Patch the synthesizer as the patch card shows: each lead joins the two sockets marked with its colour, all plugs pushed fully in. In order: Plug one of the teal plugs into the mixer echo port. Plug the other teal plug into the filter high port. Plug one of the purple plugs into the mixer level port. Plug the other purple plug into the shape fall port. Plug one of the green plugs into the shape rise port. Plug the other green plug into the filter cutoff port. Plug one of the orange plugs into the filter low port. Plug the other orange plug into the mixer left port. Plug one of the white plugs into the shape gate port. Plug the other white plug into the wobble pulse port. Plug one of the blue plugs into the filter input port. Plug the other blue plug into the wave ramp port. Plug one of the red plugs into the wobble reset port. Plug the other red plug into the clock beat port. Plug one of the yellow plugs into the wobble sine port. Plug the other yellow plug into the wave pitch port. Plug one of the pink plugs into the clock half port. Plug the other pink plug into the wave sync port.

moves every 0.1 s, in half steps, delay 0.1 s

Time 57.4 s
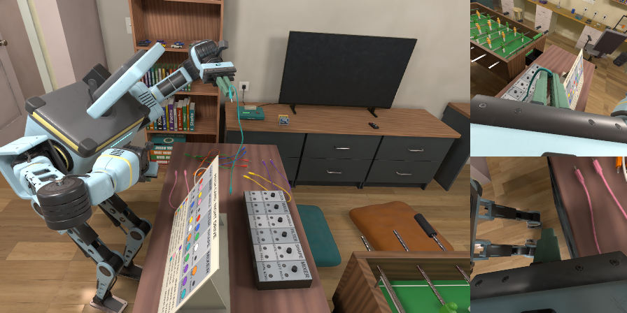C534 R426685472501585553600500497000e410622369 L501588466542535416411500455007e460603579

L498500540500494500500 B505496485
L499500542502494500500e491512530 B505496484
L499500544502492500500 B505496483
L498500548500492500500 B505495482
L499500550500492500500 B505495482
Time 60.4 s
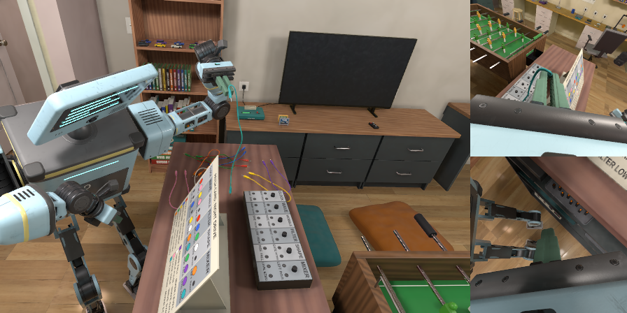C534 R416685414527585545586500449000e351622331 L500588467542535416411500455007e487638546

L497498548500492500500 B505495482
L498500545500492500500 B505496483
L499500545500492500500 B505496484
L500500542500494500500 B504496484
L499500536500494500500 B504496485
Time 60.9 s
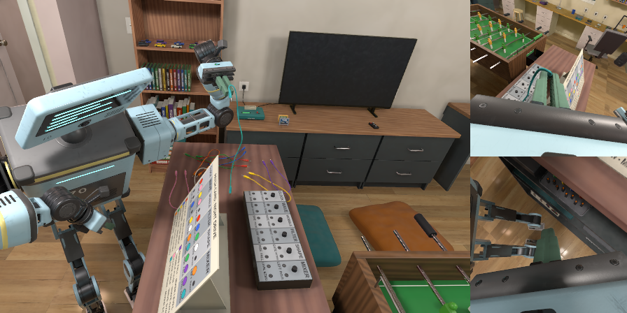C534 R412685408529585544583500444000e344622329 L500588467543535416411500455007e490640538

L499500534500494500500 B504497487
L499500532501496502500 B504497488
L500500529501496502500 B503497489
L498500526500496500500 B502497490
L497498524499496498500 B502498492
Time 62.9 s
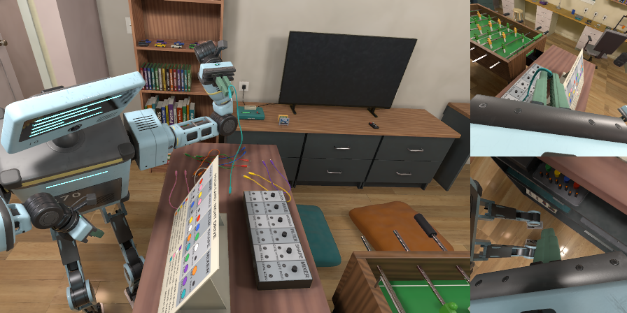C534 R407685400533585541578500438000e333622327 L500588467542535416411500455007e494643525

E622485
E628484
E618485
E594488
E558492
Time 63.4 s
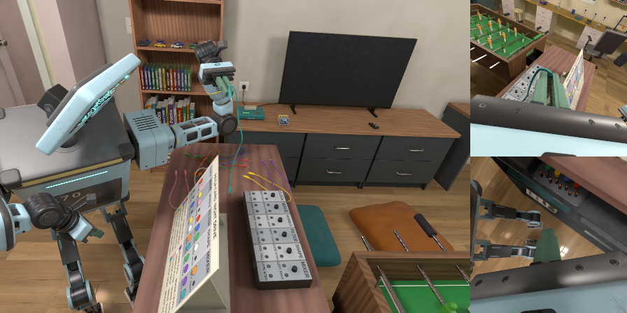C534 R408685400533585541578500438000e333622327 L500588467542535416411500455007e494643525

hold
hold
hold
hold
hold
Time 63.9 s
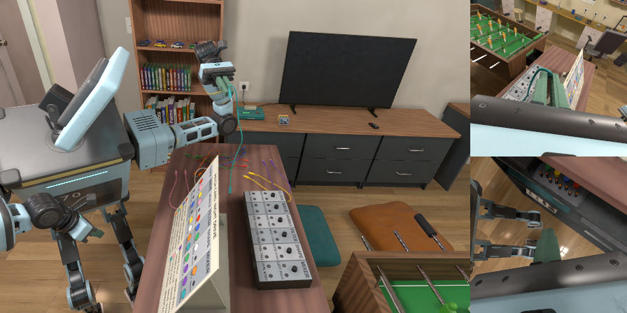C534 R407685400533585541578500438000e333622327 L500588467542535416411500455007e494643525

hold
L503510486502502500500
L504520472
L508532457503504503500
L511540443505508503500
L514544436507510504500
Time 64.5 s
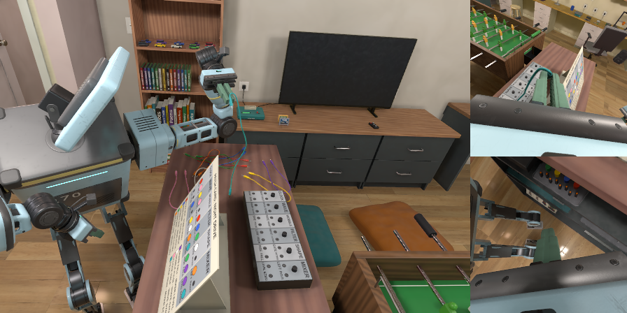C534 R407685400533585541578500438000e333622327 L502594460540537416410500457007e494646525

L517546434507510504500
L521544433507510504500
L525542434507510504500
L529540435510512502500
L533536436510514502500
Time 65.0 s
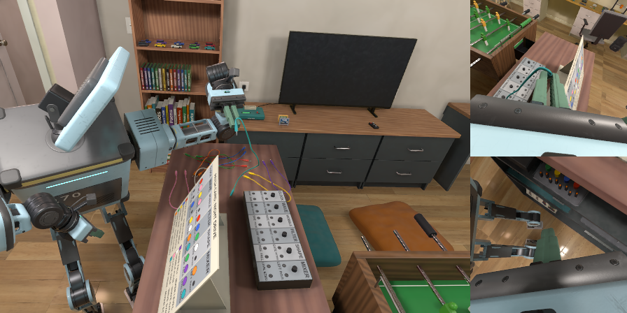C534 R407685400533585541578500438000e333622327 L508607439529546416405500468007e495648525

L535536436512514503500
L535536436512514503500
L533538436510514502500
L532540438510512502500
L534544440512510503500
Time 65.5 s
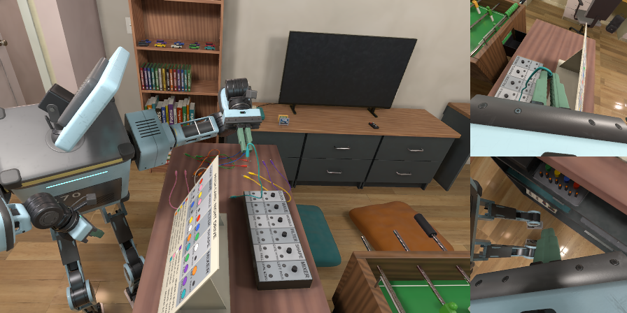C534 R407685400533585541578500438000e333622327 L517617423517554418402500480007e497642521

L531546441512510503500
L529550443512508503500
L529554445514506501500
L526558448514504501500
L525560450514504501500
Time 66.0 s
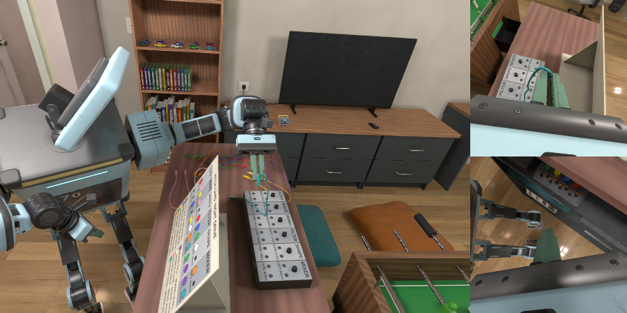C534 R407685400533585541578500438000e333622327 L525631407510565424401500488007e501634514

L525560450514504501500e516482456
L525560450514504501500
L525562450514504501500
L525560450512502501500
L523562450510502500500
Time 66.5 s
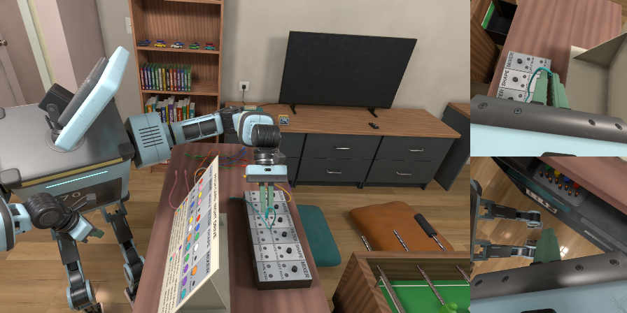C534 R408685400533585541578500438000e333622327 L533650392506575435400500492007e505627498

L519564451510502500500
L517564452508502500500
L514564454506502501500
L512560457
L509554461
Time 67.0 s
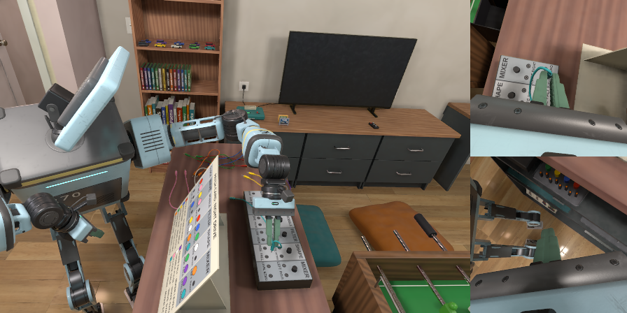C534 R407685400533585541578500438000e333622327 L537666380503580440400500494007e507625486

L505542470
L502528480
L502514490
hold
hold
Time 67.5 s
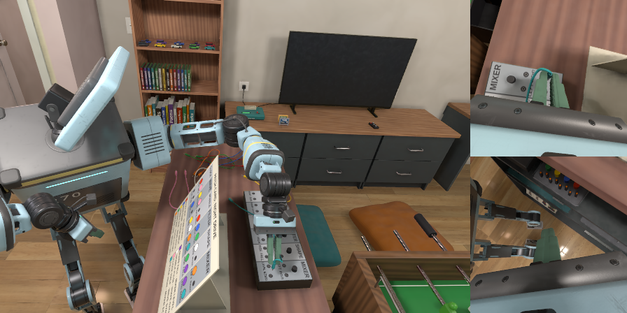C534 R407685400533585541578500438000e333622327 L539674374504580440400500493007e508627479

hold
hold
hold
L498498500
hold
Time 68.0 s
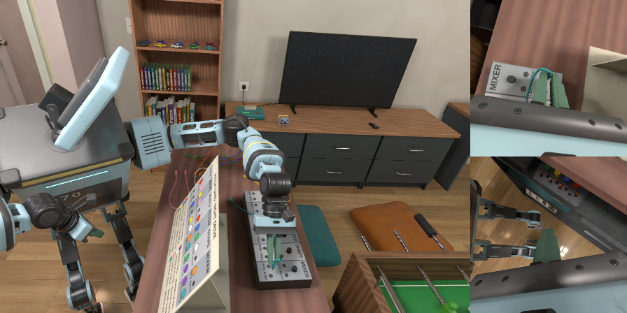C534 R407685400533585541578500438000e333622327 L539674374504580440400500493007e508627479

hold
hold
L500502500
L500506500500500498500
L500510500
L500512500
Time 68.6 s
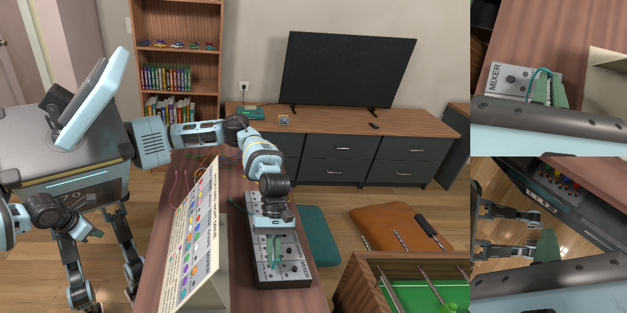C534 R407685400533585541578500438000e333622327 L538675374504580440400501493007e508627479

L500512498
L498510498
L498510500
L500510500
L500510500
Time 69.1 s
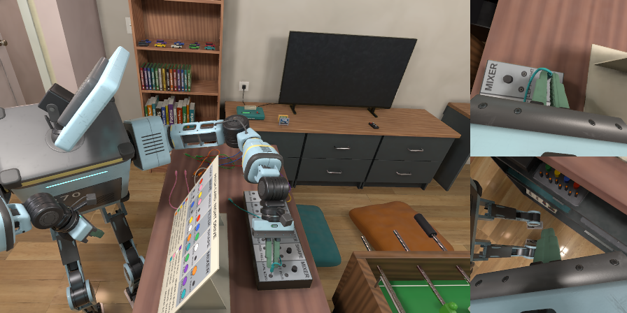C534 R407685400533585541578500438000e333622327 L538678374505580440400501493007e508628479

L500510500
L500510500
L500510500
L500510500
L500512500
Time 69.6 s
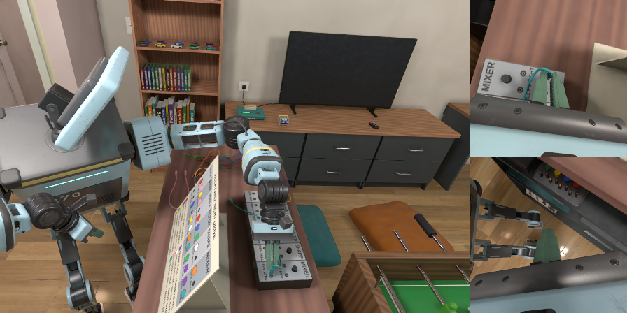C534 R407685400533585541578500438000e333622327 L538680374505579440400501493007e508629479

L500514500
L500518502
L500520502
L500524500
L500524502
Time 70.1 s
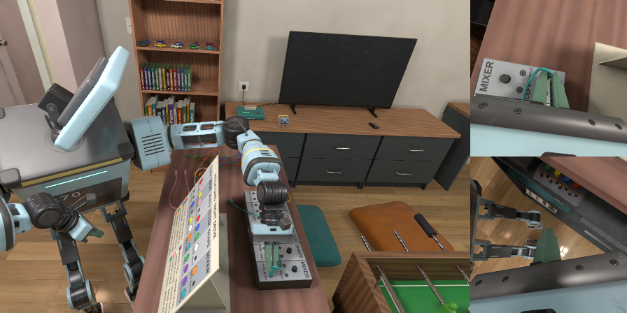C534 R407685400533585541578500438000e333622327 L538682374505579439400501493007e509630479

L502502498500500500500
L502502500504500501500
hold
L500502500500500500500
hold
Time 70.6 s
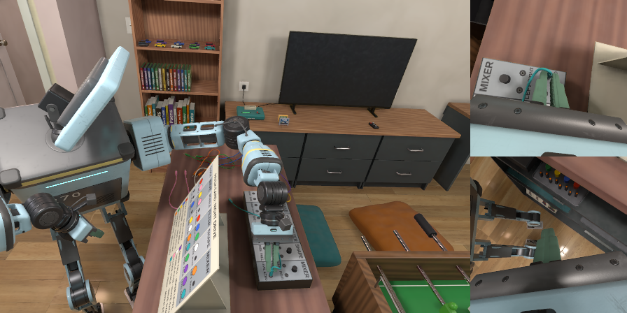C534 R407685400533585541578500438000e333622327 L538682374505579439400501493007e508629479

hold
L500502500502500500500
L500504500
L500508502
hold
hold
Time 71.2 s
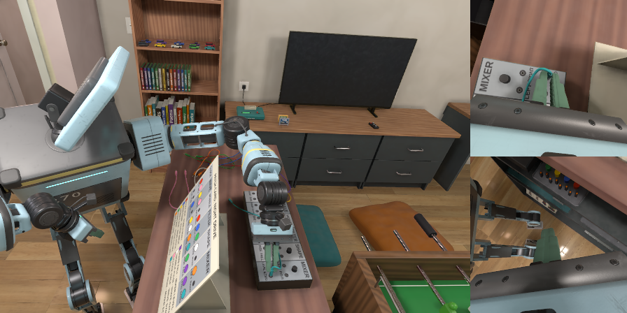C534 R407685400533585541578500438000e333622327 L538682374505579439400501493007e509629479

L500512500505500503500
L500516500509500504500
L500522500512500503500
L500526500512500503500
hold
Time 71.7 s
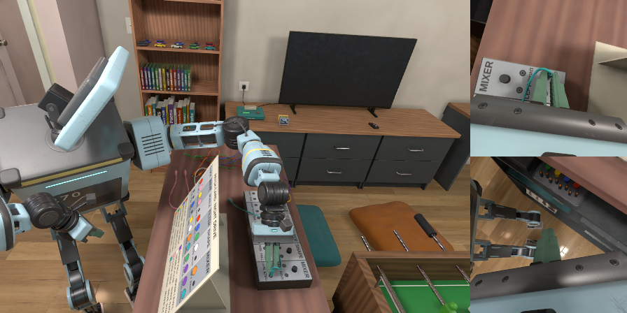C534 R407685400533585541578500438000e333622327 L538682374504581441400500493007e508629477

hold
L500526502502500500500
L500526502498500502500
L499528504496502501500
L499528504496502501500
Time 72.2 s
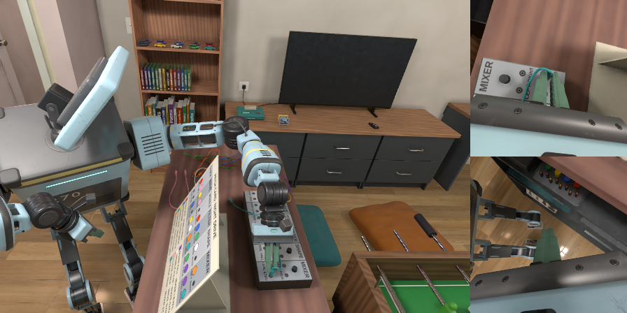C534 R407685400533585541578500438000e333622327 L538682374504580440400500493008e508629478

L499528504498500502500
L499528504500500502500
L499528504502500502500
hold
hold
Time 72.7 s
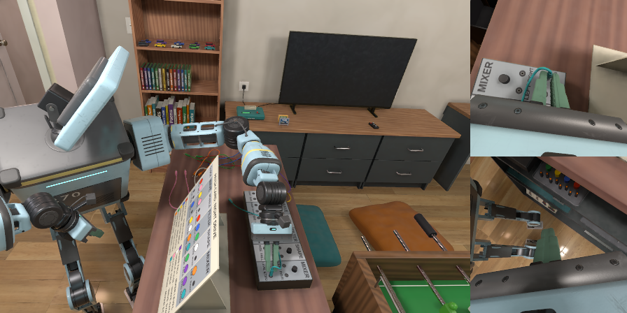C534 R407685400533585541578500438000e333622327 L538682374505575433400500493008e509631482

L500526502510500502500
L500526502514500503500
L500524502514502503500
L500524502512502503500
L500524502510500502500
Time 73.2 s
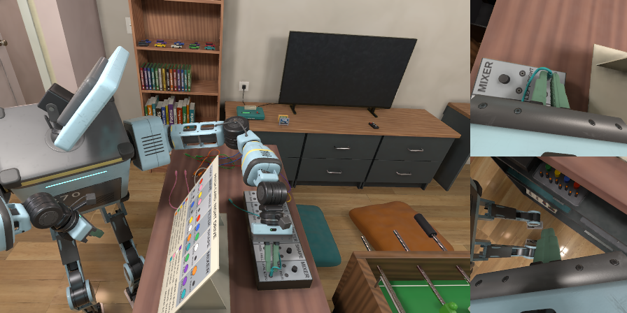C534 R407685400533585541578500438000e333622327 L538682374504577436400500493008e509630480

hold
hold
L500526502508500502500
L500528502512500503500
L500530502
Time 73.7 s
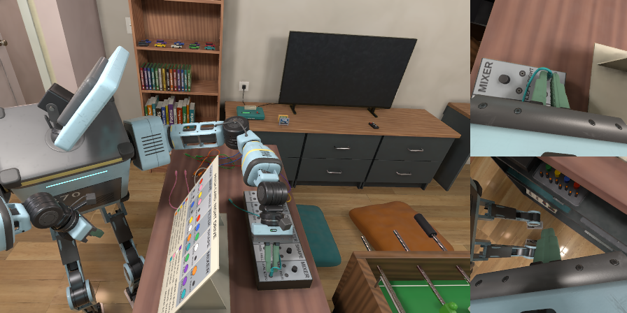C534 R407685400533585541578500438000e333622327 L538682374504579438400500493008e509630478

L502532502
hold
L499534504
hold
hold
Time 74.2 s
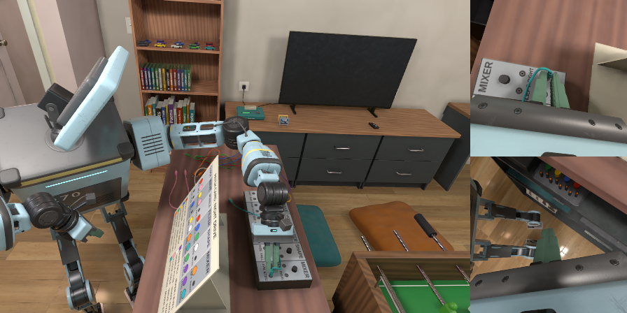C534 R407685400533585541578500438000e333622327 L538682373505579438400500493008e509630478

hold
L502536502510502502500
L502538502
L499542504511500505500
L499544504
L499546504
L499548504510502502500
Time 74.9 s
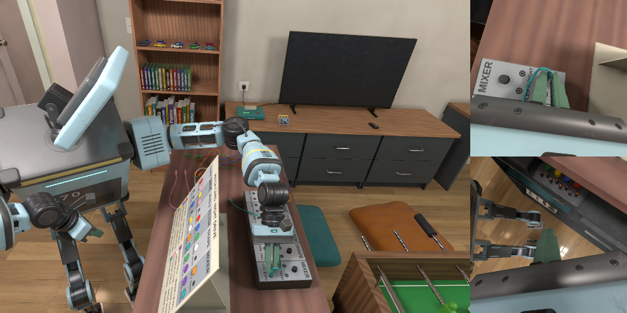C534 R407685400533585541578500438000e333622327 L538682373504579439400500493008e509630478

hold
hold
hold
hold
L500528502
L500518502510500502510
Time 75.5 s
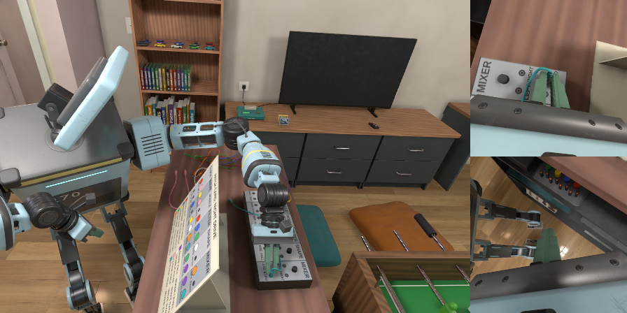C534 R407685400533585541578500438000e333622327 L538683374504579439400500494009e509630478

L500516502510500502508
hold
hold
hold
hold
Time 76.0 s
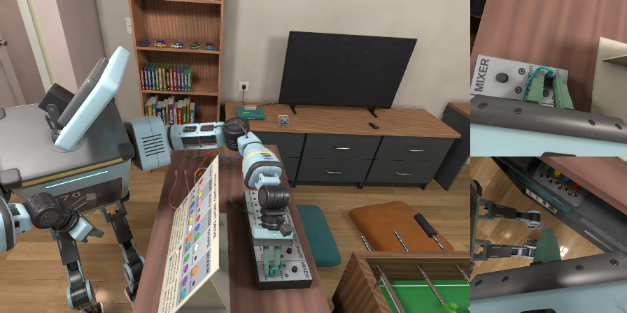C534 R407685400533585541578500438000e333622327 L538685374503582443400499494017e509630476

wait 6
L502502500
hold
hold
L501482506
L500458516
L498432528502498498500
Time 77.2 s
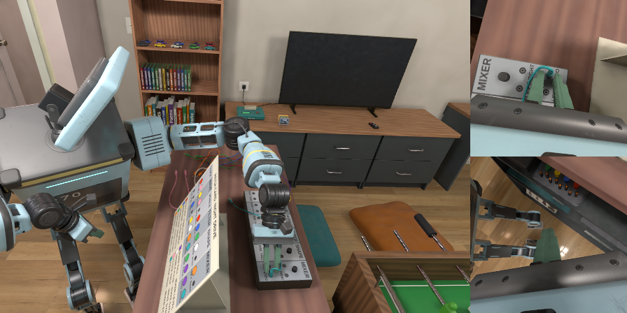C534 R408685400533585541578500438000e333622327 L538683375503582443400499494017e508629477

L492422543508498500500
L480442571522492501500
L470476596538488504500
L466502607548484507500
L461520610552484507529e495492523
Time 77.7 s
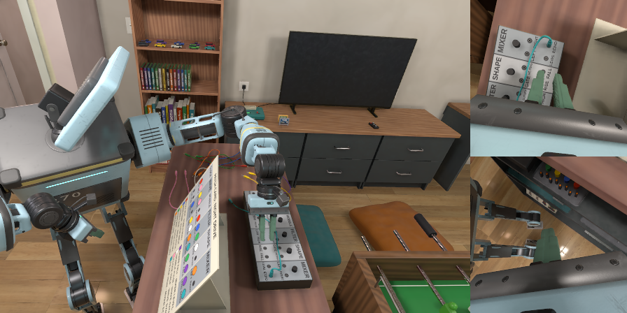C534 R407685400533585541578500438000e333622327 L533669393505592461401499487017e506622487

L459526610553484510500e498502520
L459526612553482512500e497498516
L459524612552482514500e497500516
L457522611552484516500
L457520609551484518500
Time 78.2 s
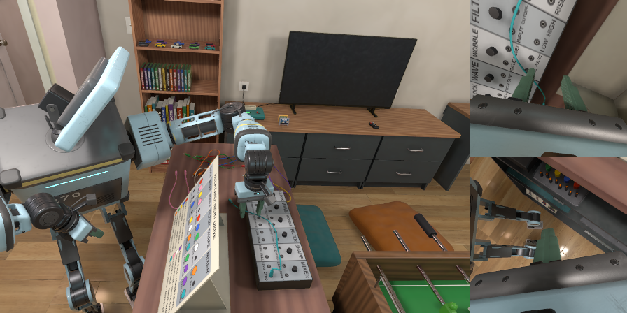C534 R407685400533585541578500438000e333622327 L522675423497600508404499471046e505621493

L455518609551482518500
L455520609551482520500e496500518
L454524605549484521500e492486517
L462538586539486519500e494486509
L471552565529490515500e497486497
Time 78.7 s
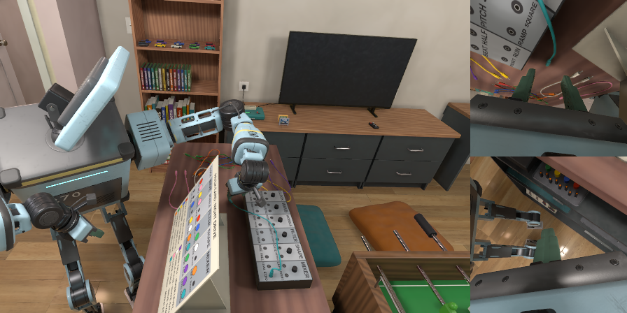C534 R407685400533585541578500438000e333622327 L510681452476584548410500456046e504622499

L484552537518494510500e500484484
L493544513e501484478
L497526503e500488484
L500508502500500500500e499494494
Le500500498
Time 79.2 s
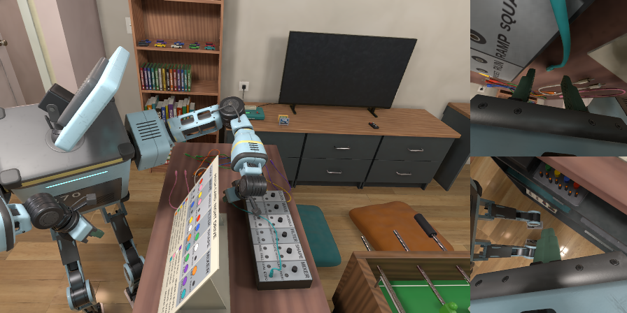C534 R407685400533585541578500438000e333622327 L507692459469577556412499453046e503618496

L500500498
L500502498500502500500
L500498500500510500500e498488491
L500496502500518498500e495476487
L500496502500528498500
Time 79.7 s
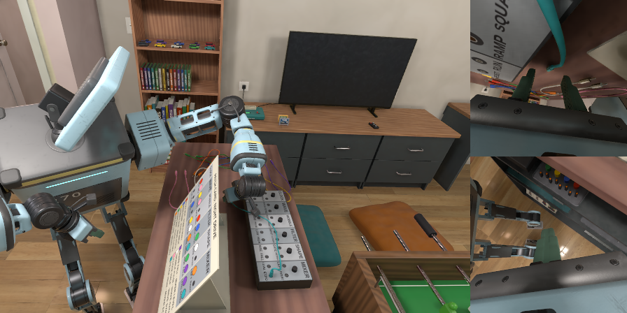C534 R408685400533585541578500438000e333622327 L507692459472577558410500457046e503617495

L500496502502536500500
L502496502502532500500
L502496502500522500500
hold
L500500500500504500500
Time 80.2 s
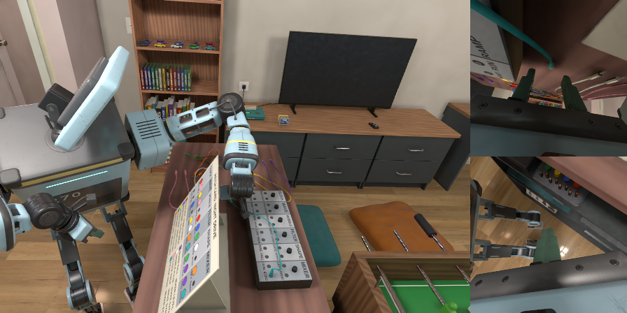C534 R407685400533585541578500438000e333622327 L507691460488577563402500482046e502613493

L500500500
hold
hold
hold
L500502500500494500472
L498504500500488502500
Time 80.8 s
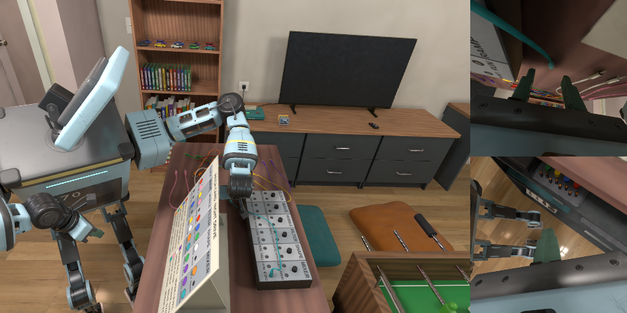C534 R407685400533585541578500438000e333622327 L507691460488576563402500481037e502613493

L498504500500484502500
L500504502500482500500
L498506502500482500500
L498506500500484500500
L500506500500488500500
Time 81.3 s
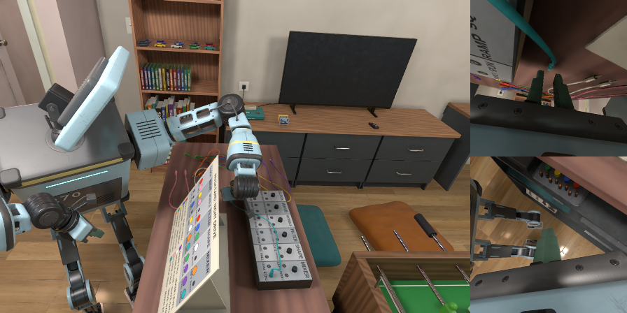C534 R407685400533585541578500438000e333622327 L506692460478576561406500467018e503614493

L500508500
L500510500
L500510500
L500510500
L500510500
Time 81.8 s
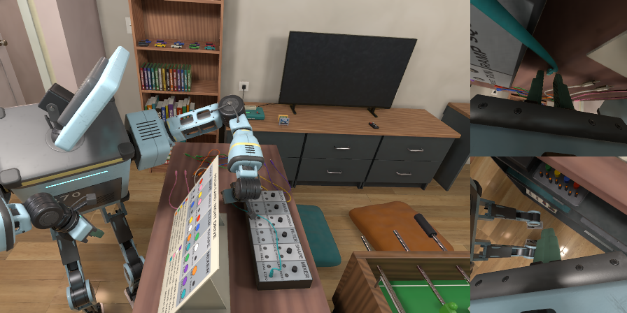C534 R407685400533585541578500438000e333622327 L506695460476576560407500463018e503616493

L500506500
hold
L500502500498500500482
hold
L500500500
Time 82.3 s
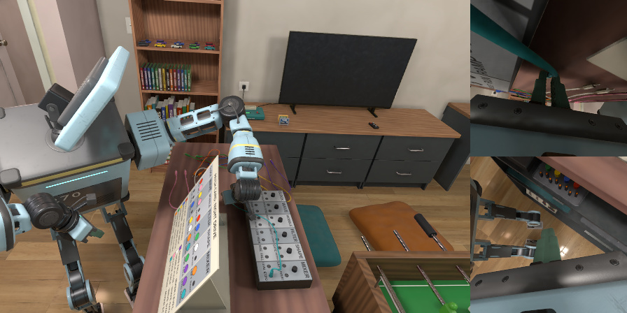C534 R407685400533585541578500438000e333622327 L506696460476577559407500463008e503616493

hold
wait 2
L498478500
L500452498500500498500e485464501
L507430489493500494500e476448505
L514416472483500492500e471442512
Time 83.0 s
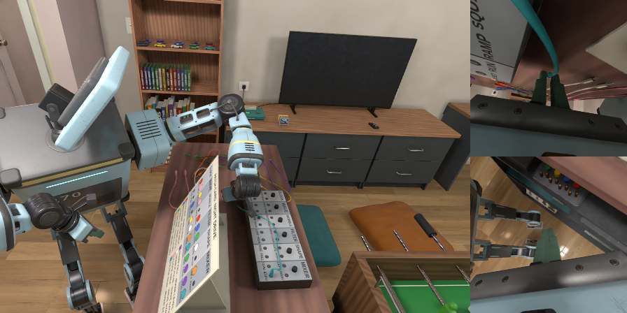C534 R408685400533585541578500438000e333622327 L507689459477578559407500463008e501610494

L526430448468502489500e472452514
L538452429454502484500
L544468420451502481500
L544474420449502480500
L545476418447502480500e506528530
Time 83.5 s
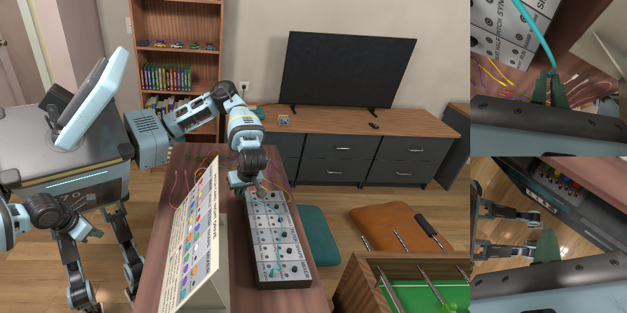C534 R407685400533585541578500438000e333622327 L516674442490596527406500465008e497605500

L545476418447502480500
L545474418447502480500
L543474417447504480500
L543482415447504480500
L543496417451502483500
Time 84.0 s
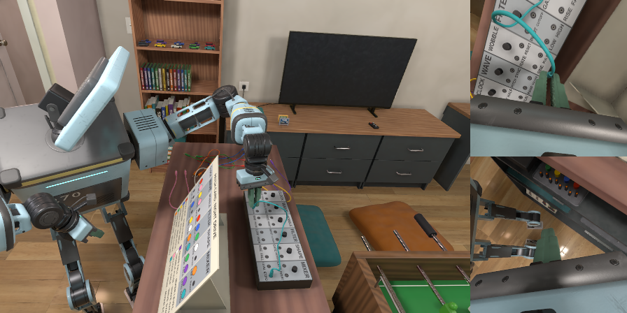C534 R407685400533585541578500438000e333622327 L527667422507598482406500467008e498611505

L536528432462502487500
L523558450473502492500
L512564472487500495500
L505554489
L498530498500500500500
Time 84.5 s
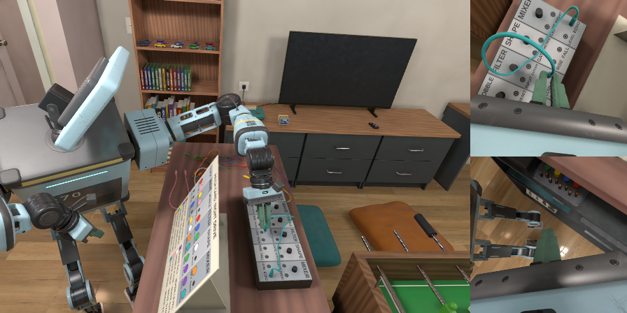C534 R408685400533585541578500438000e333622327 L535675406517587453405501467008e501619504

hold
L500502500
hold
L500502500
L498504500
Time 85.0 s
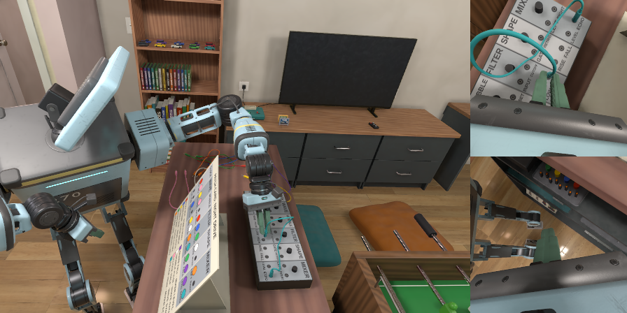C534 R407685400533585541578500438000e333622327 L535679405517587453405501467008e502619503

L496508499498500502500
L498512498
L500512500
L500510500
L500514500
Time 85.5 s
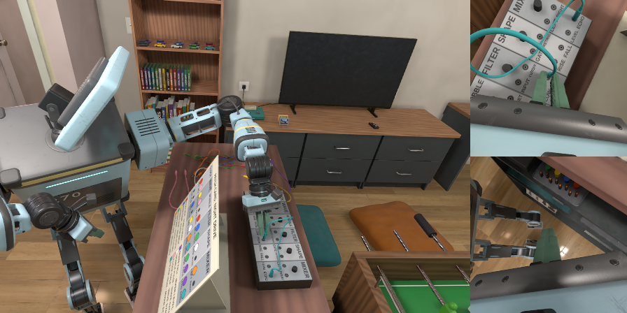C534 R407685400533585541578500438000e333622327 L535681405516586452405500467008e502620504

L500520500
L502502498500500500500
L500502500
hold
hold
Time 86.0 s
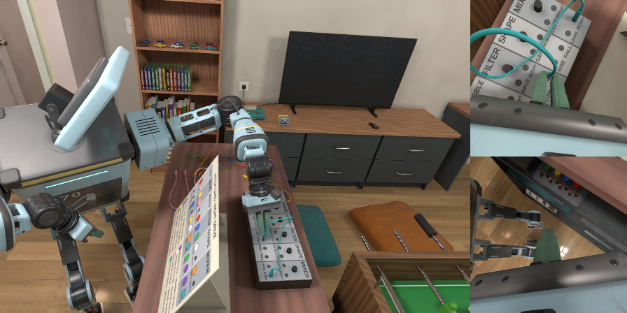C534 R408685400533585541578500438000e333622327 L535681405517586451405500467008e502620504

hold
L500502500
hold
L500504500
L500506500502500500500
L500508500
hold
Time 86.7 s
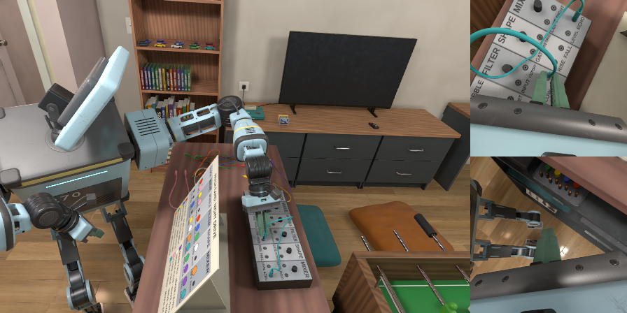C534 R407685400533585541578500438000e333622327 L535681405517586452405500467008e502620504

hold
L500496502
L500488502502500502500
L500486500
hold
hold
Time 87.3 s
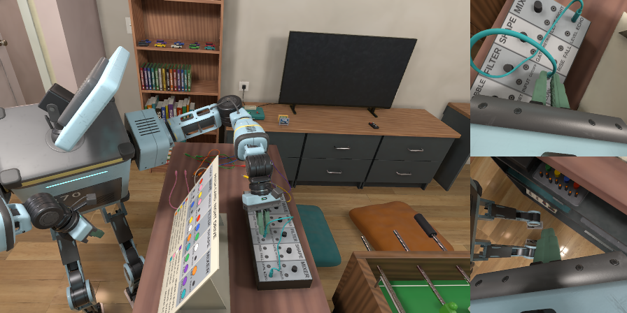C534 R408685400533585541578500438000e333622327 L535679405516587452405500467008e502620504

hold
hold
hold
L500498498
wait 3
L500502502
L497504503498500500500
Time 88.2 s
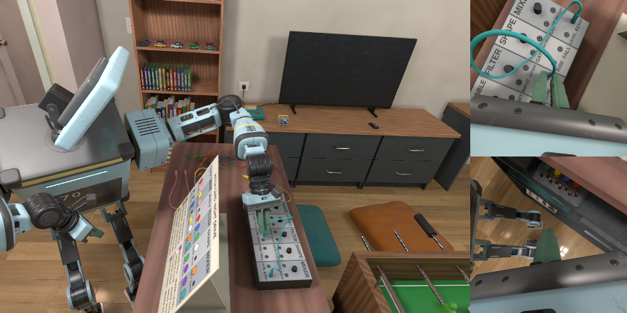C534 R407685400533585541578500438000e333622327 L535679405516586452405500467008e502619503

L497508505
L497510503
L500512502
L500512500
L500512500
